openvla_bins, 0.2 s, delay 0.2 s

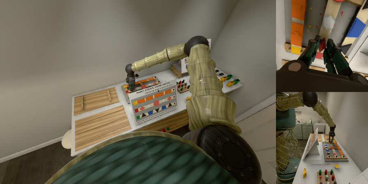R -64 -42 1009, 0 65 76, 37 71 -61, 21. Base. Head -27 50. Camera 823, 0 -65 -76

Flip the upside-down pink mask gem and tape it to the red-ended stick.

127 131 131 128 127 127 45 128 128 128 128 128
